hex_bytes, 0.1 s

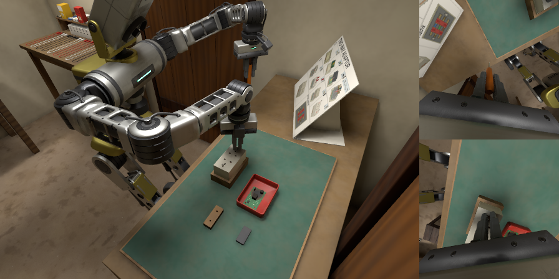R 65 569 572, 0 100 0, 100 0 1, 6. L 126 433 815, 0 100 1, -97 0 -24, 15. Base. Camera 668, -3 68 73, 100 5 0

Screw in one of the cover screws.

8027FF8048017FEAD5FFF800800800800800800FFE800800800
